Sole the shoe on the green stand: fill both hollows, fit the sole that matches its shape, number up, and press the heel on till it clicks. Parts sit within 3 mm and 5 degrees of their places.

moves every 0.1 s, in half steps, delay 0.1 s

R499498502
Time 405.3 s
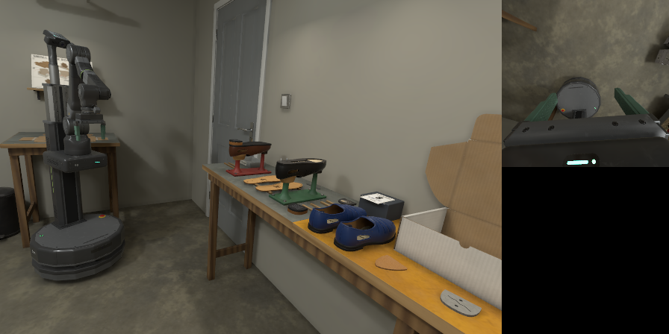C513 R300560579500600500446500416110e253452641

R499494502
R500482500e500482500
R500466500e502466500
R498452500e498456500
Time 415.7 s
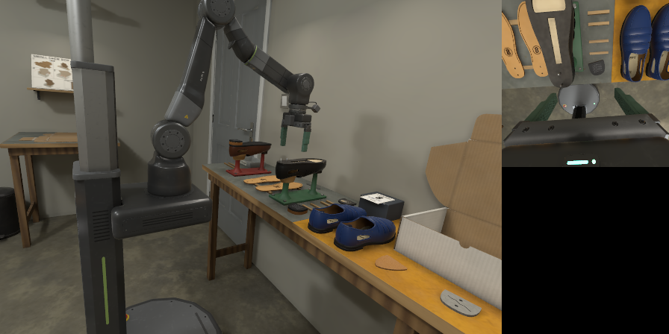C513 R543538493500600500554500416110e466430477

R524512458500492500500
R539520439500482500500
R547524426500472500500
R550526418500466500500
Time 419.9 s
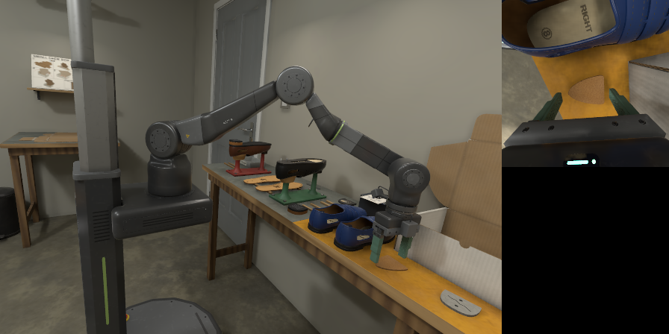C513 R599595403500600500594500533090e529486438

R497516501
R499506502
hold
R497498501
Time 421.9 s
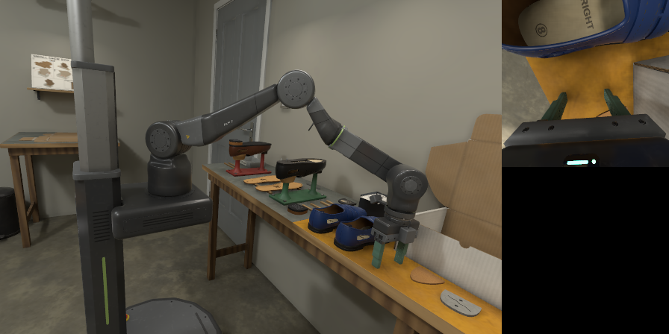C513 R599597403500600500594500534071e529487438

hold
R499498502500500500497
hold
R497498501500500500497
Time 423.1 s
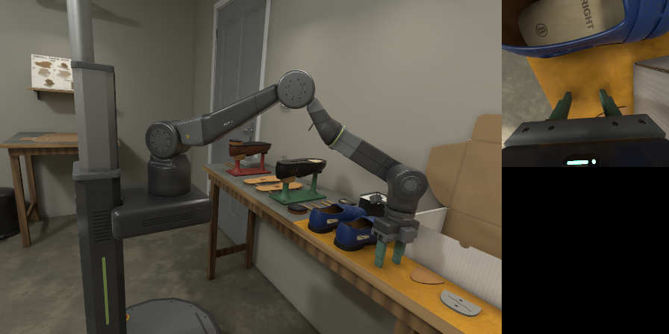C513 R599597403500600500594500534053e529487438

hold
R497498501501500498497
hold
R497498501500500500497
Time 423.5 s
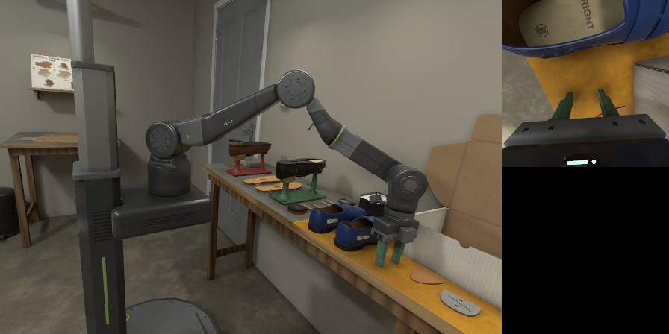C513 R599597403500600500594500534047e529487438

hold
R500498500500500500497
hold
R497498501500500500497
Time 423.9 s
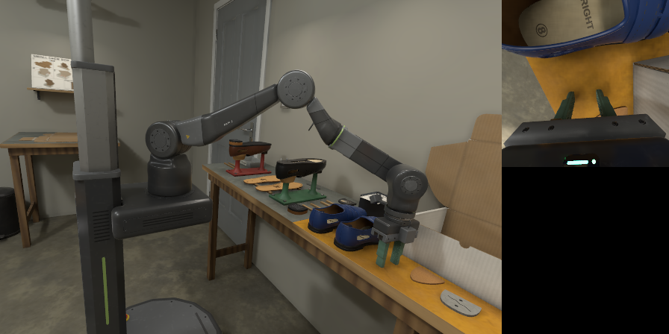C513 R599597403500600500594500534038e529488438

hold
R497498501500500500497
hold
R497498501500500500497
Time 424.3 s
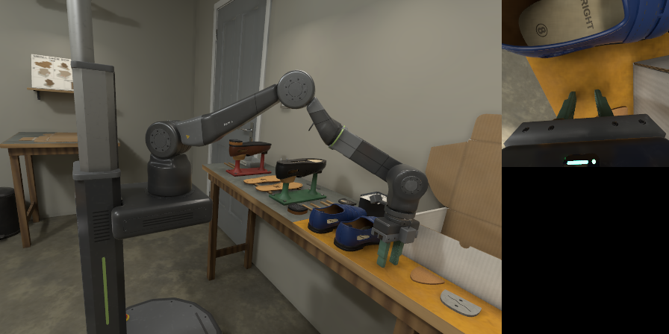C513 R599597403500600500594500534035e529488438

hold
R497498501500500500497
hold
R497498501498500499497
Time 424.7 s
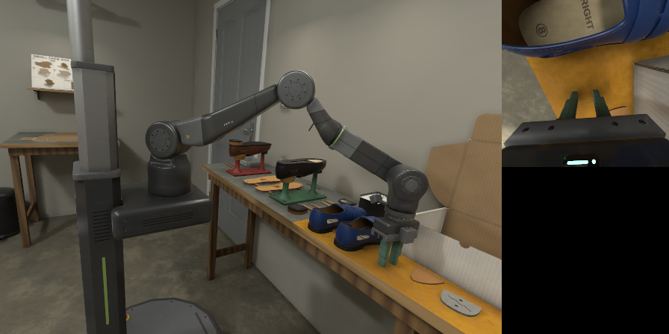C513 R599597403500600500594500534026e530488438

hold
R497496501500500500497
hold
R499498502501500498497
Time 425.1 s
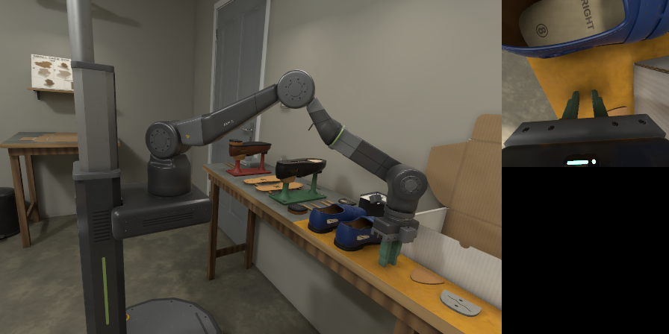C513 R599597403500600500594500534023e529487438

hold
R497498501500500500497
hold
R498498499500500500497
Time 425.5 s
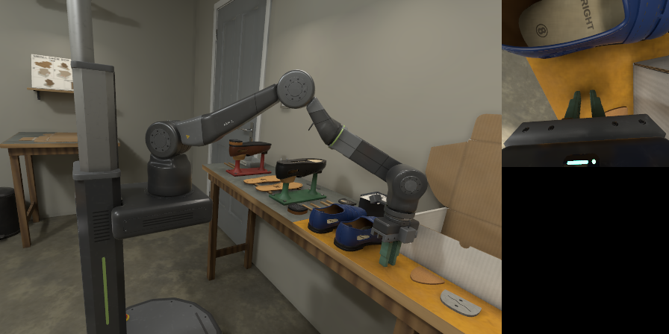C513 R599597403500600500594500534014e529487438

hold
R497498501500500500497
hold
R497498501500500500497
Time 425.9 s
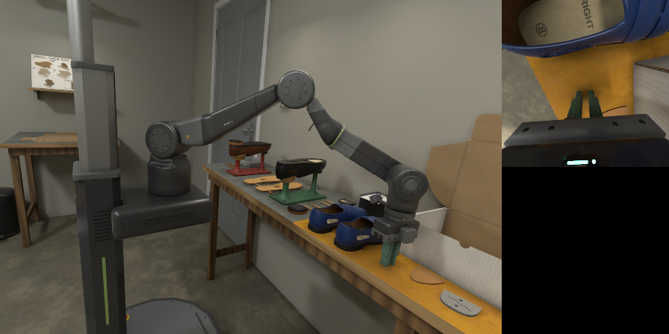C513 R599597403500600500594500534011e529488438

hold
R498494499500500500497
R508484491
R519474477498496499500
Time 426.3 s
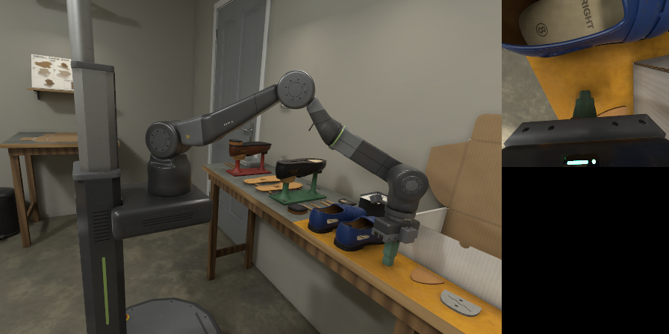C513 R600596402500600500594500534000e530488438

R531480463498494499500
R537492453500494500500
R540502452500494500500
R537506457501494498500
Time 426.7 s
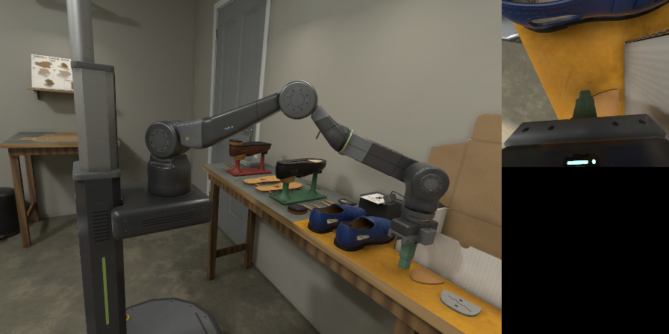C513 R607594393500600500592500538000e532498433

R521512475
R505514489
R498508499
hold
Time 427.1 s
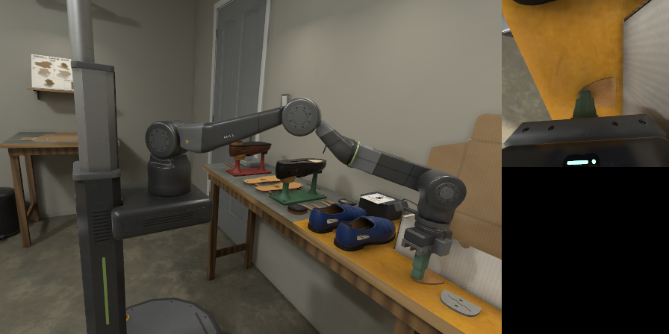C513 R610597390500600500592500539000e534505431

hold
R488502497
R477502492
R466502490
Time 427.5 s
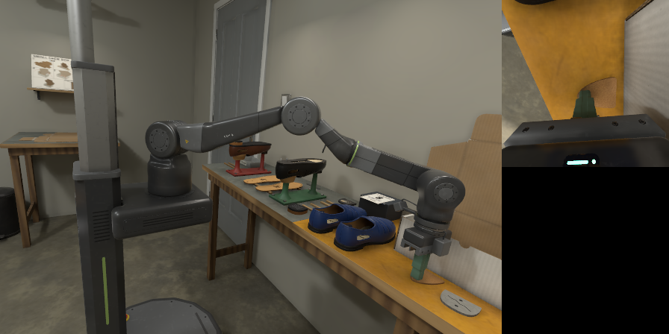C513 R609597389501600500592499539000e533503431

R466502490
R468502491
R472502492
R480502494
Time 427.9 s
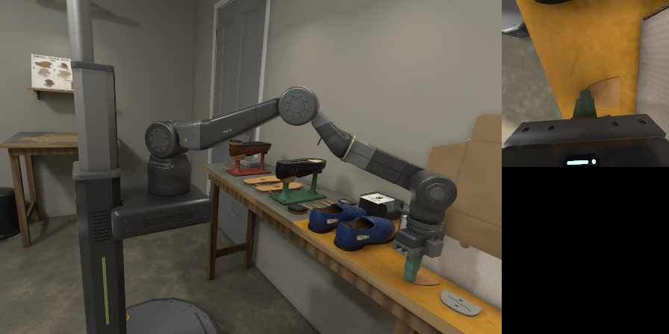C513 R603597387501600500592499539000e531497429

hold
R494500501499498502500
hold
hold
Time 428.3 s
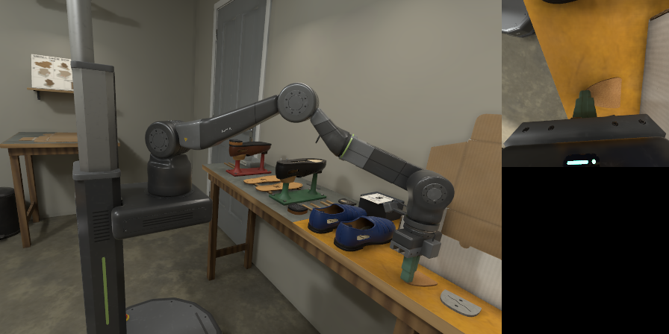C513 R602597386500600500592500540000e530496429

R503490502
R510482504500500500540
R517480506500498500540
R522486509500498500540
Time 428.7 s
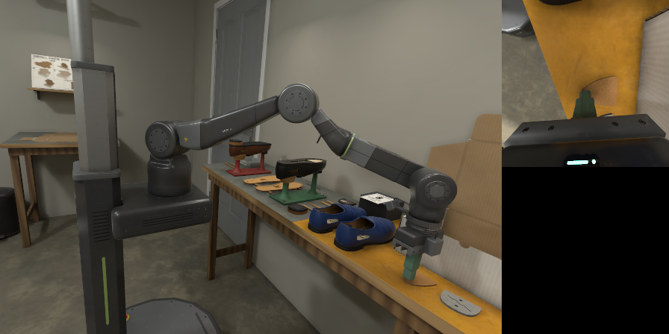C513 R604594387500600500591500540000e531497430

R527492510500498500540
R523494508500500500540
R513496506501500498540
R502496504499500497540
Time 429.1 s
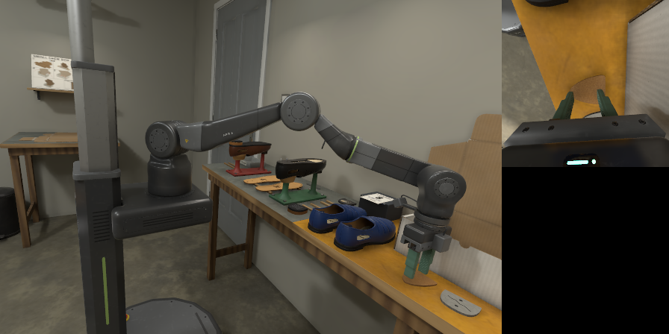C513 R609593389500600500591500541065e533502431

R497498501498500499525
hold
hold
hold
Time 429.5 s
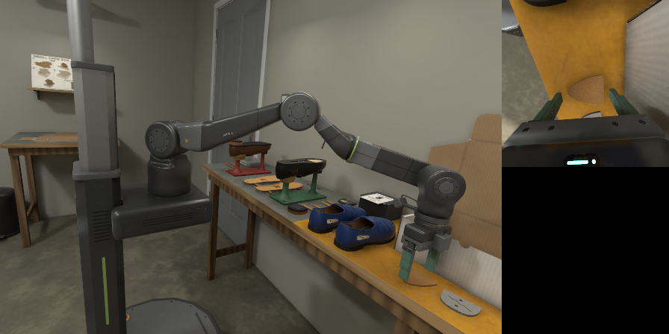C513 R609594389500600500591500541090e533502431

R497506501
R499516502
R499518502
R499512502
R497504501
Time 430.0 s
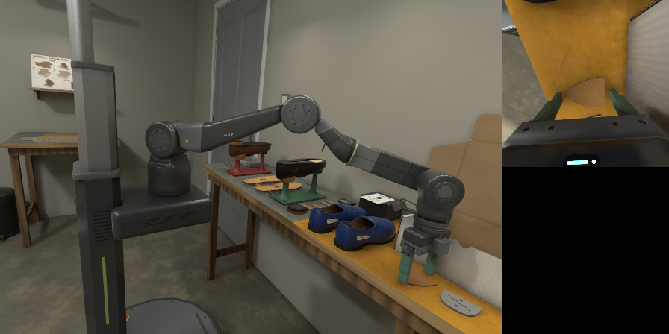C513 R609597389500600500591500541090e533504431

hold
hold
R497498501
R497498501502500501497
R497498501502500501496
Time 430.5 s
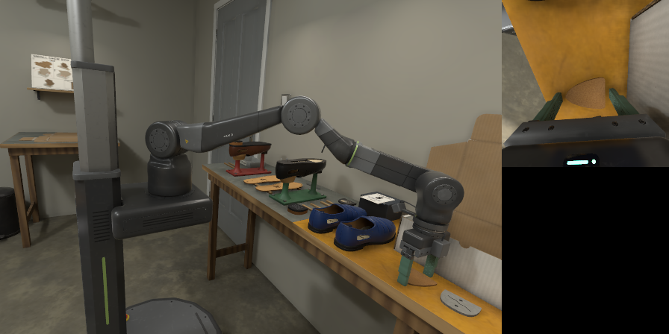C513 R609597389500600500591500541090e534504431

hold
hold
R497498501499500497497
hold
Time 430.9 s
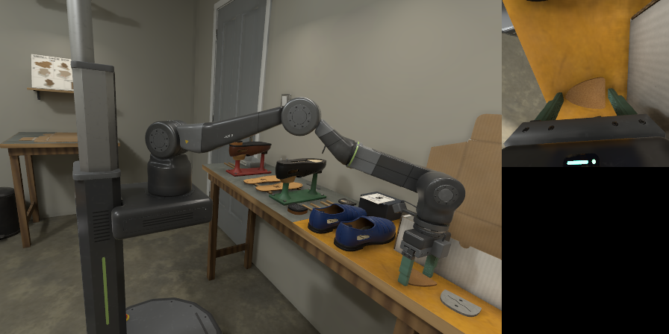C513 R609597389501600500591499541083e533504431

R497498501500500500497
hold
R497498501500500500497
hold
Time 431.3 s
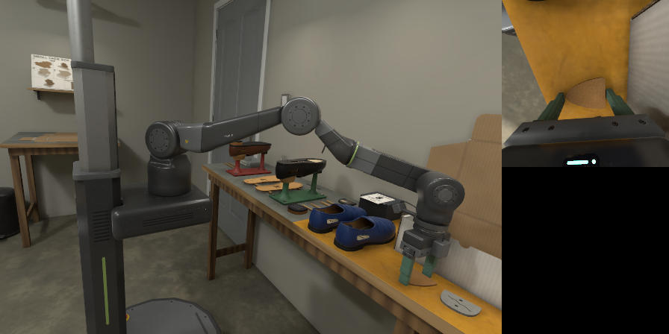C513 R609597389500600500591500541077e533504431

R497498501500500500497
hold
hold
hold
R496474502
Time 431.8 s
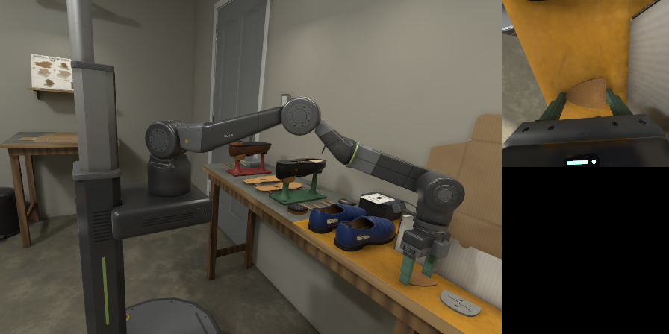C513 R609597389500600500591500541076e534504431

R497448505500504500500
R495424511501516498500
R492420521500528500500
R491424530500534500500
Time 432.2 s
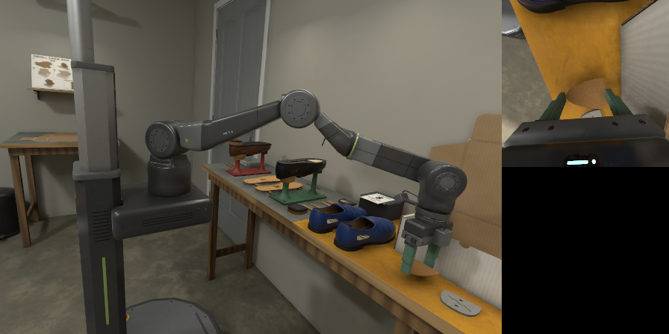C513 R609586390500600501594499534076e531495433

R489438536500536500500
R489448540500536500500
R487454546500536500500
R486460552500538500500
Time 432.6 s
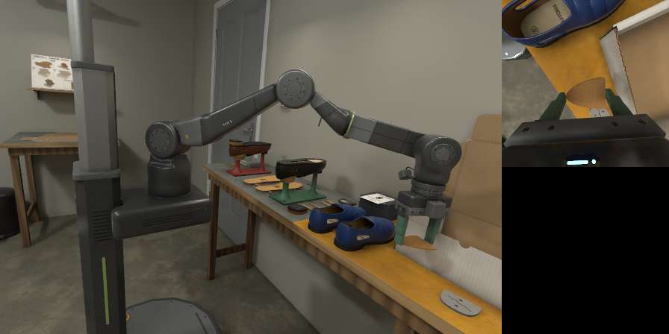C513 R607574398501600500600499508076e527483438

R485464554502538501500
R485468557502536501500
R485472557500536500500
R484474559500536500500
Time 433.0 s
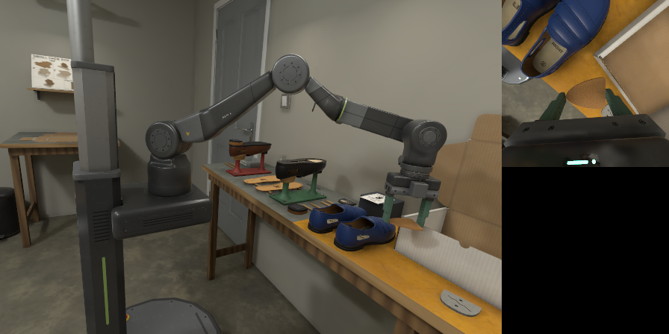C513 R604567410500600500598500481076e524474445

R483476560500536500500
R484480563502536501500
R484484563502538501500
R484486563500538500500
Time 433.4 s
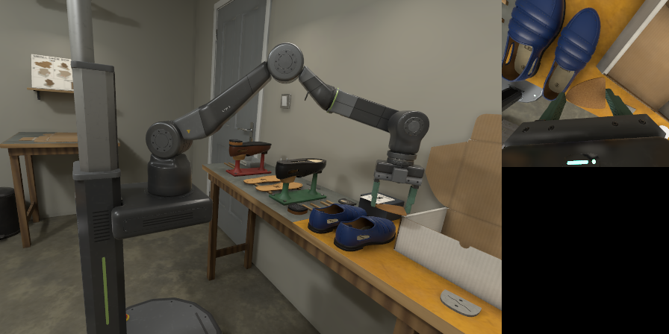C513 R601563423500600501589500455076e520467452

R482486562500536500500
R484486563500536500500
R484488563500538500500
R484488563500538500500
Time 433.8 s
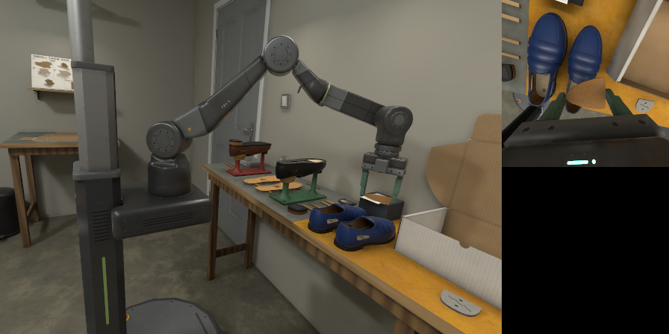C513 R598560436500600500574500432076e516462459

R484490563502536501500
R484488563502536501500
R484490563500536500500
R484488563500536500500
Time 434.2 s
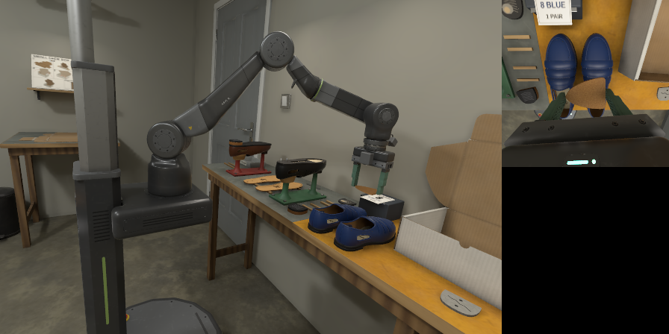C513 R596558449500600501552501415076e513458465

R484488563500538500500
R482488562500538500500
R484488563500536500500
R484488563502536501500
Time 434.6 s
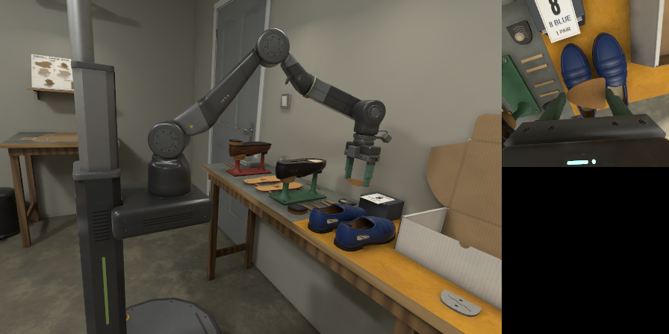C513 R592556462500600500527500404076e510455472

R484490563502536501500
R484488563500538500500
R484488563500538500500
R482488562500536500500
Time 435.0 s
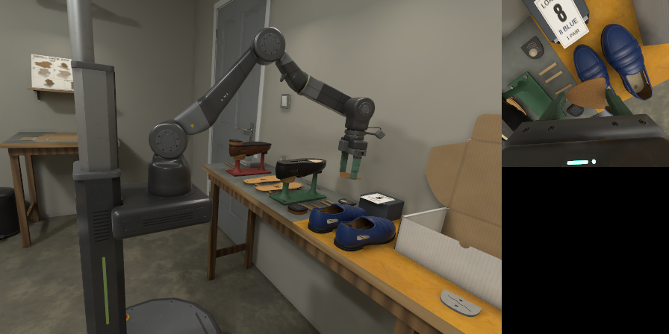C513 R590554476500600500500500400076e507453478

R482490562500536500500
R484490563500536500500
R484488563500538500500
R484488563501538498500
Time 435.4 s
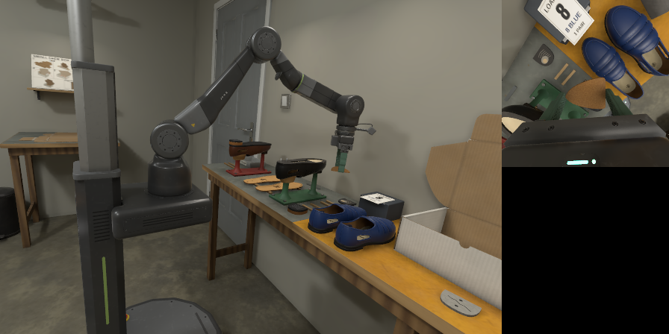C513 R586552491500600500470500405076e503452484

R484488563501536498500
R484490563502536501500
R485490561502536501500
R485490561500538500500
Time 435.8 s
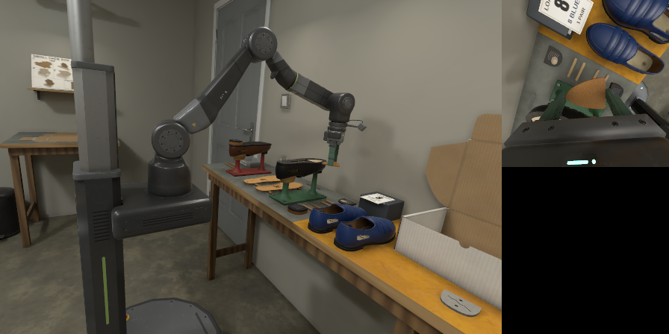C513 R583551503500600501448500414076e501451489

R484488563500538500500
R484488563500536500500
R484490563500536500500
R482488569500536500500
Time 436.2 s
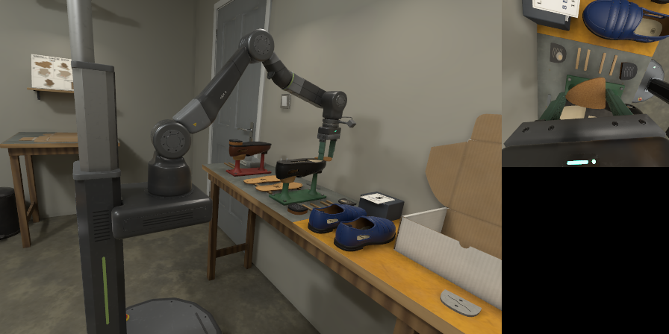C513 R581548516500600500427500432076e498451495

R481486575500532500500
R481488566500522500500
R487492551503510499500
R492494528
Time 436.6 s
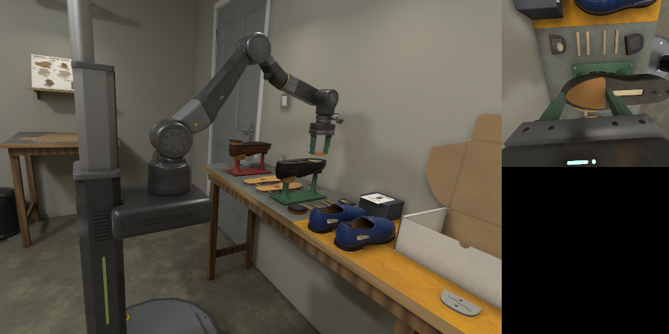C513 R577546531500600500415500447076e496452501

hold
R498498499500500500500
hold
R498502499
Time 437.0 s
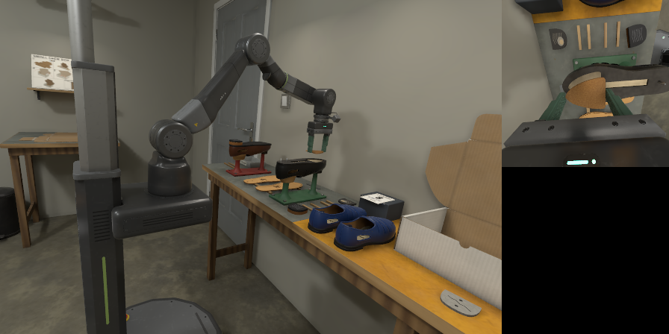C513 R577546533500600501415500448076e496452502

R498514499
R499528497
R501534498498502499500
R499532497
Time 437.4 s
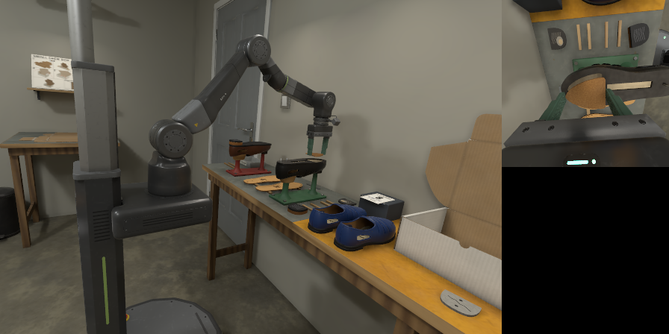C513 R577551533500600500414500448076e498454503

R498522499500500500500
R498514499
hold
hold
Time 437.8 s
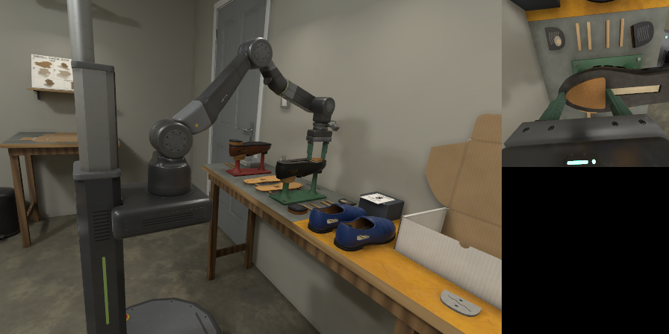C513 R577555533500600500414500448076e499455503

hold
R498498499500500500512
hold
hold
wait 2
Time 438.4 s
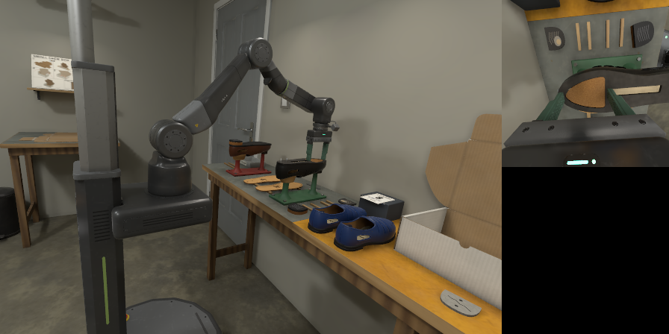C513 R577555533500600500414500448088e499455503

hold
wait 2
R497474501500498500500
R497450501498494499522
R500436504497482498500
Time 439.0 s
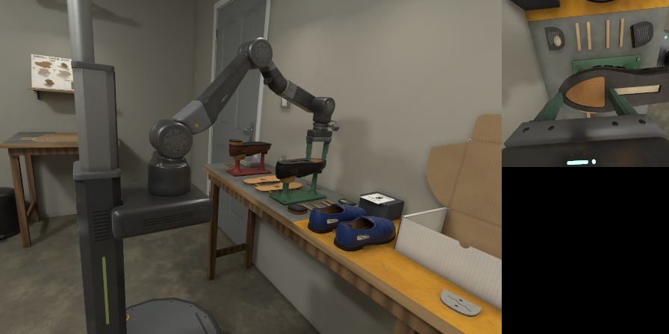C513 R577552533500600500415500447088e497454503

R500436512497470498500
R503444525497464498500
R505456537498464496500
R508476548498464496500
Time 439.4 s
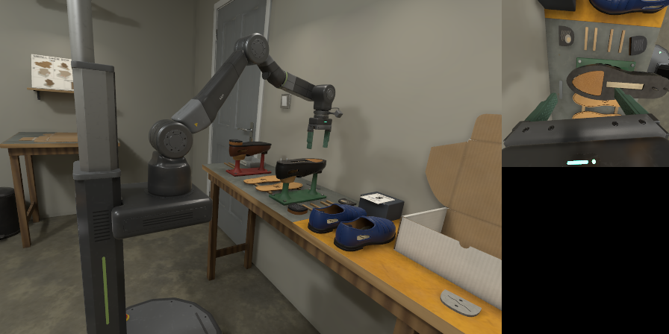C513 R578539537502600498428500430110e495452504

R508492555496464495500
R510506559496464495500
R510510559498464496500
R510516556498464496500
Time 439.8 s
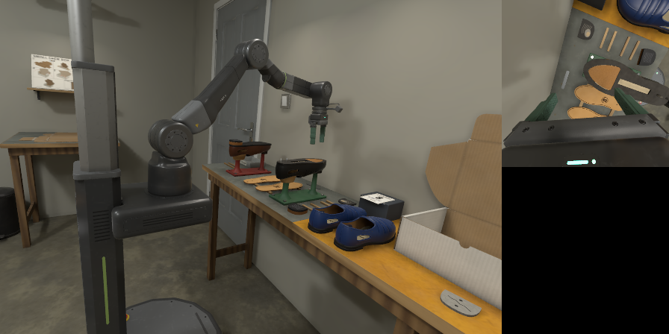C513 R580538549506600496449500414110e496458511

R509522553499464494500
R509530549499464494500
R511538542499464494500
R510546537500464496500
